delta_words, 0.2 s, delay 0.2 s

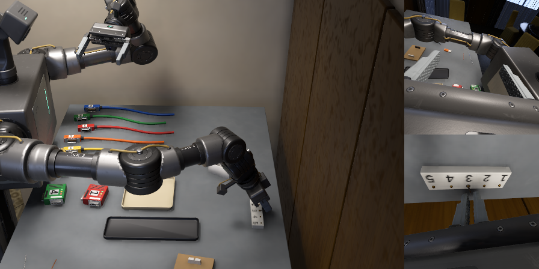R 199 1033 1134, 46 88 13, -27 0 96, 9. L -288 648 1332, -22 29 -93, -97 -4 22, 110. Base. Camera 1064, 0 57 82, 100 -1 0

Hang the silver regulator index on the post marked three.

R left 8 up 38 near 2 open 20 L right 0 B500500500
